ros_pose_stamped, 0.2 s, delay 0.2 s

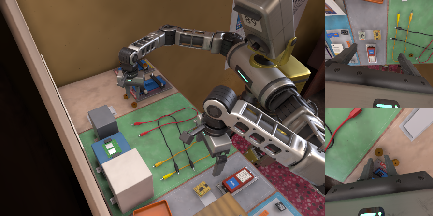R 520 -194 69, 0 0 -100, 93 -36 0, 30. L 380 279 217, 0 0 -100, 0 -100 0, 110. Base. Camera 607 608 794, -19 -67 -71, -96 28 -1
right_pose: {position: {x: 0.5196, y: -0.1937, z: 0.0691}, orientation: {x: -0.824, y: -0.566, z: 0.000, w: 0.001}}
right_gripper: {position: 0.0300}
left_pose: {position: {x: 0.3804, y: 0.2793, z: 0.2172}, orientation: {x: 1.000, y: 0.000, z: 0.000, w: 0.000}}
left_gripper: {position: 0.1100}
base: {forward: 0.0000, left: 0.0000, turn_left: 0.000}

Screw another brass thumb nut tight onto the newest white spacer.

right_pose: {position: {x: 0.5206, y: -0.1932, z: 0.0627}, orientation: {x: -0.751, y: -0.660, z: -0.002, w: 0.000}}
left_pose: {position: {x: 0.3801, y: 0.2793, z: 0.2170}, orientation: {x: 1.000, y: 0.000, z: 0.000, w: 0.000}}
base: {forward: 0.0001, left: 0.0000, turn_left: 0.000}
